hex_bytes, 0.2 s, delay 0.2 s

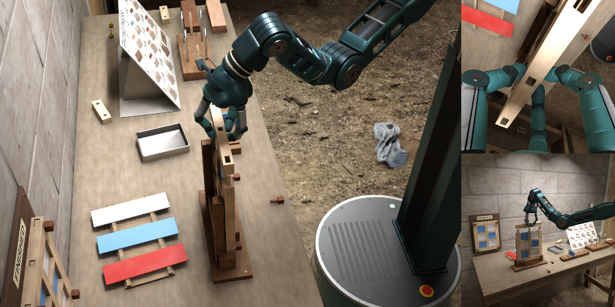R -25 778 872, -8 100 -1, 98 8 16, 22, tips 0 -26 152, 14 8 151, -14 8 151. Base. Camera 1926, -1 70 72, 100 2 0

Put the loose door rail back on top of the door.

80080884E800800800F46800800800800800800800800800800800800
